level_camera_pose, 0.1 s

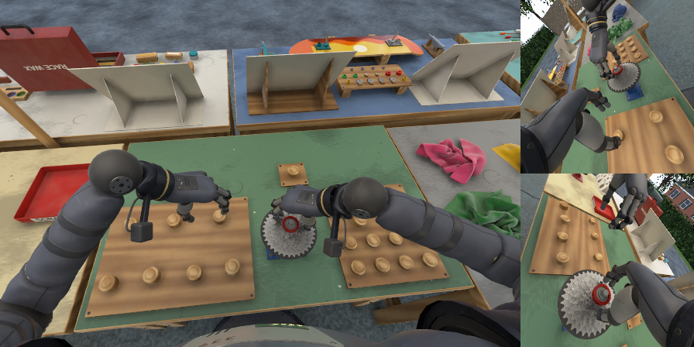R 79 553 240, -2 100 2, -89 -3 46, 50, tips 15 14 124, 24 79 125, 6 79 125, -10 41 62, -22 39 57. L -123 496 236, 0 100 0, -93 0 -36, 60, tips 15 -9 124, 24 -84 125, 6 -84 125, -10 -41 66, -21 -39 60. Base. Head -5 55. Camera 720, 0 82 57, 100 0 0
R520638310498600502411497546050t500500500i500500500m500500500r500500500l500500500 L469624309500600500407500464060t500500500i500500500m500500500r500500500l500500500 B500500500 E500500

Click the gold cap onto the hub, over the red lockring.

R519638309498600501411497546050i500499500m500499499r500500501l500500501
